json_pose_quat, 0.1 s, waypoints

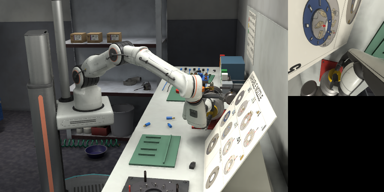R 581 -457 912, 66 73 -18, -23 -3 -97, 4, tips 25 48 154, 25 83 157, 9 64 88, -14 61 79, -31 60 72. Base. Camera 27 -1835 1450, 17 94 -30, 98 -19 -3
{"arm": {"position": [0.581, -0.457, 0.912], "rotation": [0.615, -0.693, 0.328, -0.182], "gripper": 0.004, "thumb": [0.025, 0.048, 0.154], "index": [0.025, 0.083, 0.157], "middle": [0.009, 0.064, 0.088], "ring": [-0.014, 0.061, 0.079], "little": [-0.031, 0.060, 0.072]}, "base": [0.000, 0.000, 0.000]}

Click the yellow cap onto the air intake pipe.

{"arm": {"position": [0.583, -0.451, 0.912], "rotation": [0.616, -0.693, 0.329, -0.182], "gripper": 0.000, "thumb": [0.027, 0.059, 0.150], "index": [0.027, 0.074, 0.153], "middle": [0.009, 0.064, 0.089], "ring": [-0.014, 0.062, 0.080], "little": [-0.030, 0.059, 0.073]}, "base": [0.000, 0.000, 0.001]}
